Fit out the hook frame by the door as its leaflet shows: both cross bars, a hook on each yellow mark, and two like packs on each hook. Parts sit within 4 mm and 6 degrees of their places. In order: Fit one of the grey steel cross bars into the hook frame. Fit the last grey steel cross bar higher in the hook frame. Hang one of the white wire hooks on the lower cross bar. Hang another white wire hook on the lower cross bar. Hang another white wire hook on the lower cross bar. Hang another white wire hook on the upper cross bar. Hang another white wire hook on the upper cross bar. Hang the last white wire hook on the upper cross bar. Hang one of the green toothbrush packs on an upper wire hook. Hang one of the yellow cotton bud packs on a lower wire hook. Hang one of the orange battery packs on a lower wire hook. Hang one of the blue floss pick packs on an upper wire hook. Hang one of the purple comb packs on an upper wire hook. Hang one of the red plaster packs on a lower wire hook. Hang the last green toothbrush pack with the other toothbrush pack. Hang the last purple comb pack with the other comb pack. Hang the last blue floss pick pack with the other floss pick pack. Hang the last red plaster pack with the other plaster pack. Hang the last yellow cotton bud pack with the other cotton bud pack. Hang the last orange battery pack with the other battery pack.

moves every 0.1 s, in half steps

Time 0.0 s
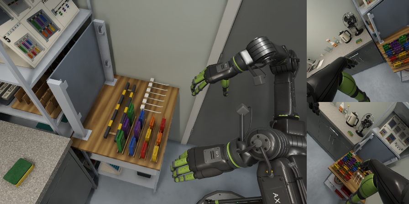C553 R559650369500600500400500504096t515488623i521606624m504606625r487607622l472604602e637641403 L535645299500600500600500495096t515512623i521394624m504394625r487393622l472396602e571620224

R500498498 L502498498
R500494498 L500494498
R502482498e500486502 L501482496e500484502
R503466496e500470502 L503468496e500468500
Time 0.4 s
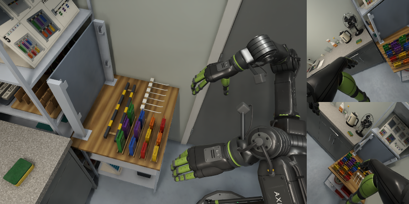C553 R559648370500600500400500504096t515488623i521606624m504606625r487607622l472604602e637640403 L535643299500600500600500495096t515512623i521394624m504394625r487393622l472396602e571619225

R501452496e500458500 L503454496e502456502
R501446496e501452496 L501446496e503456507
R502448498e500456498 L500448498e501456506
R502454498e500460500 L502454498e501456504
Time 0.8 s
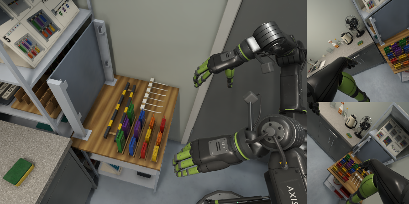C553 R559638369500600500400500505096t515488623i521606624m504606625r487607622l472604602e637630403 L535633299500600500600500495096t515512623i521394624m504394625r487393622l472396602e571609225

R500458498e500462502 L502458498e500458502
R501456496e500460500 L502456498e500458502
R503456496e500460502 L503456496e500458502
R503456496e502460502 L503458496e500458502
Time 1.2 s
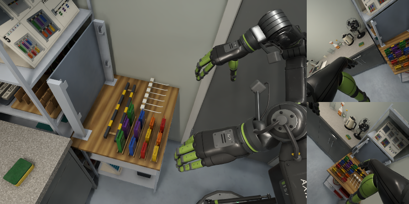C553 R559629369500600500400500504096t515488623i521606624m504606625r487607622l472604602e637621403 L535624299500600500600500495096t515512623i521394624m504394625r487393622l472396602e571600225

R502456498e500462502 L503458496e500458502
R502464498e499466504 L502464498e498460502
R502474498e501476506 L502474498e496466499
hold
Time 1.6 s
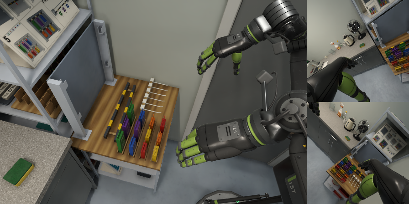C553 R558621370500600500400500504096t515488623i521606624m504606625r487607622l472604602e637613403 L535616299500600500600500495096t515512623i521394624m504394625r487393622l472396602e571592225

R503496496
hold
hold
hold
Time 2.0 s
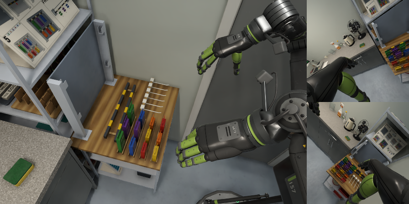C553 R559621369500600500400500504096t515488623i521606624m504606625r487607622l472604602e637613403 L535616299500600500600500495096t515512623i521394624m504394625r487393622l472396602e571591224

hold
R501498496498500500500
R499502492492502501500
R496504487486506502500
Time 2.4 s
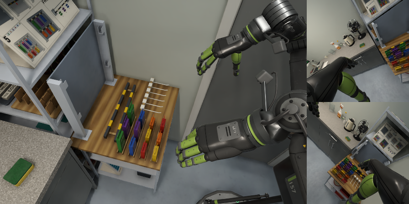C553 R558622369500600497400500505096t515488623i521606624m504606625r487607622l472604602e637613404 L535616299500600500600500495096t515512623i521394624m504394625r487393622l472396602e571591224

R493506483477508502500
R488510476467510500500e501516508
R485512469460512499500e501518508
R484510465452516498500e500524510
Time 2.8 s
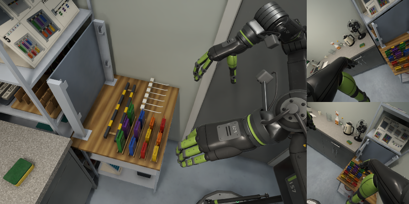C553 R555624363499597475401502512096t515488623i521606624m504606625r487607622l472604602e637616405 L535616299500600500600500495096t515512623i521394624m504394625r487393622l472396602e571591224

R482506462444520496500e498532512
R479502460436522495500e498536514
R477500457427524489500e493542515
R475494457422526484500e493544515
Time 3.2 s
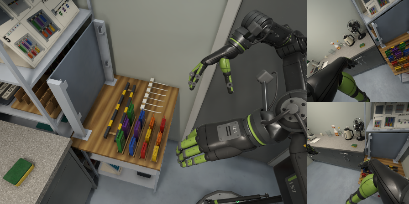C553 R550624352495570428405519525096t515488623i521606624m504606625r487607622l472604602e636623408 L535616299500600500600500495096t515512623i521394624m504394625r487393622l472396602e571591224

R472490461414528479500e494546513
R469484466407530472500e494550513
R466480474403530465500e490554512
R462476483398528458500e488554510
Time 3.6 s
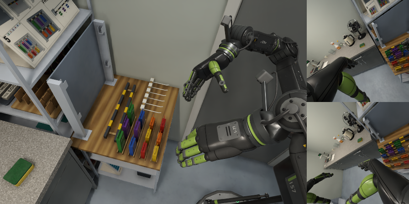C553 R542618345485510402419556518096t515488623i521606624m504606625r487607622l472604602e635633410 L535616299500600500600500495096t515512623i521394624m504394625r487393622l472396602e571591224

R459478493392526453500e484556507
R455484504392524447500e488560508
R451492514389520440500
R446504521386518433500e481562505 L503498496
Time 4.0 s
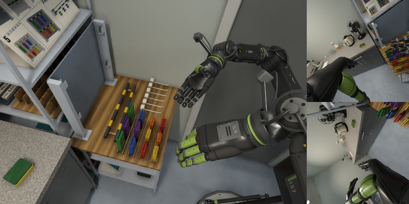C553 R530614348459446427449580469096t515488623i521606624m504606625r487607622l472604602e632644412 L535616299500600500600500495096t515512623i521394624m504394625r487393622l472396602e571591224

R443520527388514430500
R443534527386510429500
R443552525387506428500
R446568519389502426500
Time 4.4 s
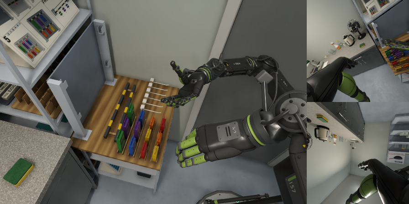C553 R516622357422439483483546413096t515488623i521606624m504606625r487607622l472604602e627656411 L535616299500600500600500495096t515512623i521394624m504394625r487393622l472396602e571591224

R449580511391502426500
R455592500395500427500
R461598489399500430500
R469600478404500433500
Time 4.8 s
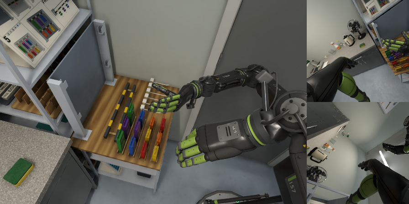C553 R505645358402489514489476403096t515488623i521606624m504606625r487607622l472604602e622667409 L535616299500600500600500495096t515512623i521394624m504394625r487393622l472396602e571591224

R479602468410500436500e476544484
R488600461415502439500e478536484
R495590457423504442500e480530486
R500584453430502445500e480528484
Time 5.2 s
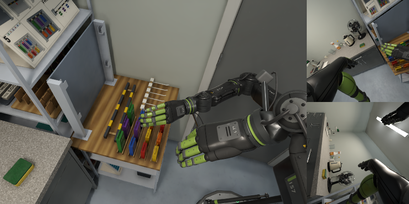C553 R502666351407535508470436429096t515488623i521606624m504606625r487607622l472604602e617676405 L535616299500600500600500495096t515512623i521394624m504394625r487393622l472396602e571591224

R507578450438502449500e482526485
R510570453447504454500e484522487
R512560455454504460500e486518489
R513548462463504465500e488514490
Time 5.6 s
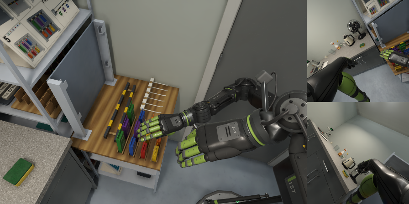C553 R504683340425564488445428459096t515488623i521606624m504606625r487607622l472604602e613681402 L535616299500600500600500495096t515512623i521394624m504394625r487393622l472396602e571591224

R512538468470504472500e489510492
R511528473477504478500
R510518479484502485500
R506508487493502493500
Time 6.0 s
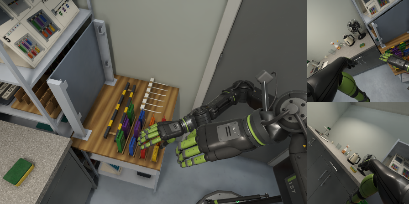C553 R507690334436574477431432474096t515488623i521606624m504606625r487607622l472604602e612683401 L535616299500600500600500495096t515512623i521394624m504394625r487393622l472396602e571591224

hold
R503498496500500500500
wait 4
R503496496
R505494497
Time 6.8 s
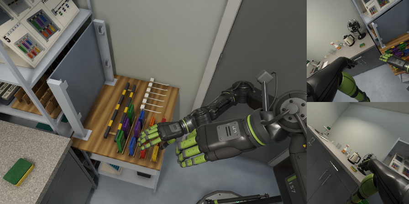C553 R507691334437574477431433474096t515488623i521606624m504606625r487607622l472604602e612684400 L535616299500600500600500495096t515512623i521394624m504394625r487393622l472396602e571591224

hold
hold
hold
Re501506496
R501498496e503528484
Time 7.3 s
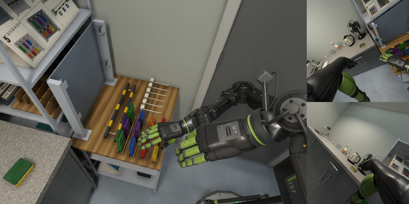C553 R507690334437574477431433474096t515488623i521606624m504606625r487607622l472604602e612684400 L535616299500600500600500495096t515512623i521394624m504394625r487393622l472396602e571591224

Re505548472
R503498496e506558465
Re507560459
R503496496500500500500e504560452
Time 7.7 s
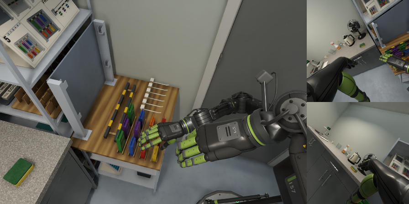C553 R507690334437574477431433474096t515488623i521606624m504606625r487607622l472604602e613696393 L535616299500600500600500495096t515512623i521394624m504394625r487393622l472396602e571591224

Re501560445
Re500560439
Re498560431
Re495556422
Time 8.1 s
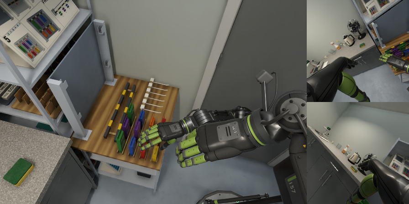C553 R507690334437574476431433475096t515488623i521606624m504606625r487607622l472604602e613709380 L535616299500600500600500495096t515512623i521394624m504394625r487393622l472396602e571591224

Re490552415
Re488548409
Re482540404
Re483528414
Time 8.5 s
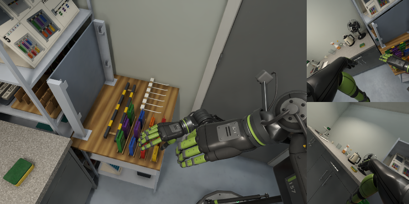C553 R507690334437574476431433475096t515488623i521606624m504606625r487607622l472604602e611719361 L535616299500600500600500495096t515512623i521394624m504394625r487393622l472396602e571591225

Re489514449
hold
R502498498
hold
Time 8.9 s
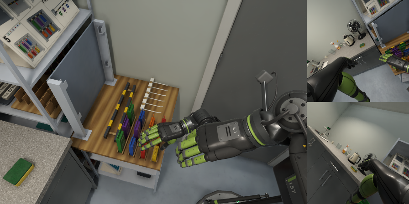C553 R507690334437574477431433475096t515488623i521606624m504606625r487607622l472604602e610721354 L535616299500600500600500495096t515512623i521394624m504394625r487393622l472396602e571591225

hold
B502497500
B508490501
B517480502
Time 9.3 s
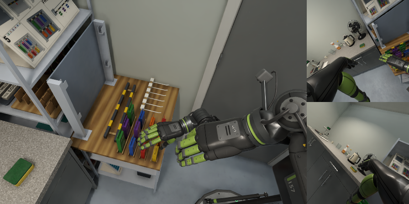C553 R506690335436574477431433474096t515488623i521606624m504606625r487607622l472604602e608721356 L534616300499600501600501495096t515512623i521394624m504394625r487393622l472396602e570591226

B525469502
B532460502
B536455503
B539452503
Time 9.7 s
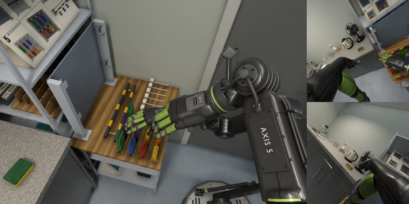C553 R493690351437574476431433474096t515488623i521606624m504606625r487607622l472604602e596721372 L522616317500600500600500496096t515512623i521394624m504394625r487393622l472396602e558591243

B539452503
R505494493500498500500 B538454503
B533460503
B527466503
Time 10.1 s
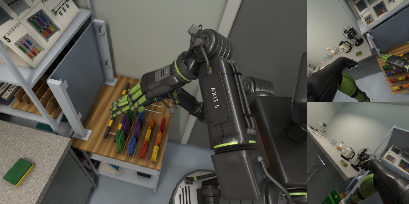C553 R476691372438574475431433473096t515488623i521606624m504606625r487607622l472604602e580721392 L504617338500600500600500497096t515512623i521394624m504394625r487393622l472396602e544591261

B520475502
B512486501
hold
hold
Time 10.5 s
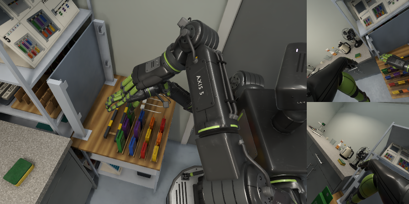C553 R472691376438574475431433473096t515488623i521606624m504606625r487607622l472604602e574721399 L500616343500600500600500497096t515512623i521394624m504394625r487393622l472396602e538591267

hold
hold
hold
hold
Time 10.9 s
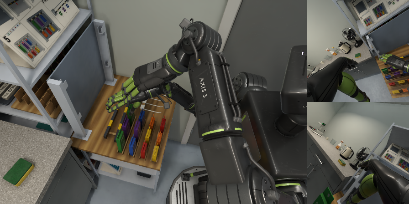C553 R472691376438574475431433473096t515488623i521606624m504606625r487607622l472604602e574721399 L501616342500600500600500497096t515512623i521394624m504394625r487393622l472396602e538591268

hold
hold
hold
hold
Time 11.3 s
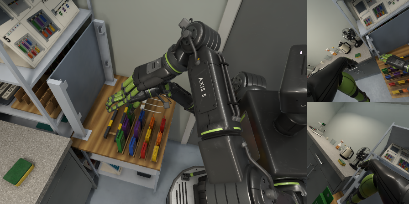C553 R472690376438574475431433473096t515488623i521606624m504606625r487607622l472604602e574721399 L501616342500600500600500497096t515512623i521394624m504394625r487393622l472396602e538591268

R498504510498502498500t500510501i500490501m500489500r500489500l500492504
R494514525497506493500t500512501i500488501m500488500r500488500l500491505
R488528545494510487500t500513501i500486501m500488500r500489500
R485540560491512482500t500512500i500489500m500488500r500488500l501493503
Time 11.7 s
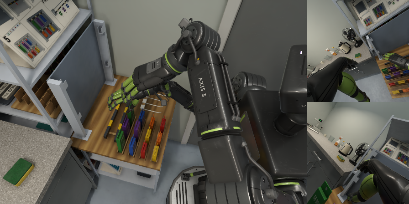C553 R470695383442577475425437479077t515501624i521592626m504594625r488594622l472596607e574720401 L501616342500600500600500497096t515512623i521394624m504394625r487393622l472396602e538591268

R483546574487514480500t500513500i500488500m500488500r500488500l501491503
R482550578487516480500t500512500i500490500m500488500r500488500l501490502
R484554580488518478500t500512500i500489500m500488500r500488500l500486501
R489558577490518478500t500510500i500488500m500488500r500488500l500488500e494494511
